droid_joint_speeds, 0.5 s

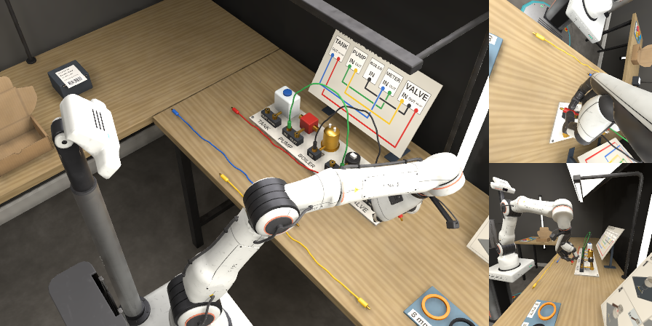R joints 19 27 74 -120 -109 31, 665 -100 137, 55 20 -81, -78 48 -41, 0, tips 25 54 154, 26 79 156, 10 64 88, -14 61 79, -32 60 72. Torso joints 429. Base. Camera -172 -608 1373, 36 55 -75, 81 -58 -3

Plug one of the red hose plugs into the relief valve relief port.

[0.13, -0.31, 0.95, 1.15, 0.73, -0.82, 1.00, 0.000, 0.000, 0.000, 0.000, 0.000, 0.000, 0.000, 0.000, 0.000, 0.000, 0.000, 0.000, 0.000, 0.000, 0.000, 0.000, 0.000, 0.000, 0.000]
